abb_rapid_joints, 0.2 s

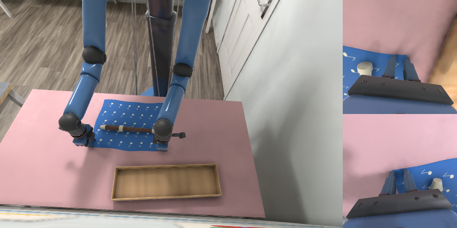R joints -6 34 51 0 -85 -95, 626 -157 794, 0 0 -100, -98 -19 0, 24. L joints -1 18 76 0 -95 -78, 548 205 794, 0 0 -100, 98 18 0, 24. Torso joints 697. Camera 826 288 1624, -50 -10 -86, -26 97 4
T_ROB_R: MoveAbsJ [-6.0,34.3,50.6,0.2,-84.8,-94.9], vmax, fine, tool0;
T_ROB_R: g_MoveTo 24.3;
T_ROB_L: MoveAbsJ [-1.3,18.2,76.5,0.1,-94.7,-78.0], vmax, fine, tool0;
T_ROB_L: g_MoveTo 23.7;
Set_torso [696.6];

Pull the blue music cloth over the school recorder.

T_ROB_R: MoveAbsJ [-6.0,34.8,48.9,0.2,-83.6,-95.0], vmax, fine, tool0;
T_ROB_L: MoveAbsJ [-1.4,18.5,75.4,0.1,-93.9,-78.0], vmax, fine, tool0;
